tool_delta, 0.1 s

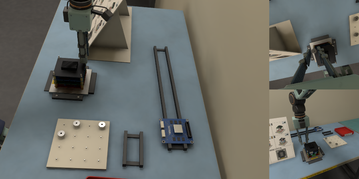R -118 574 683, 0 100 0, 0 0 -100, 28. Base. Camera 675, 7 73 68, 100 -9 0

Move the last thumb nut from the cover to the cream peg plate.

R500500500500500466481 B500500500
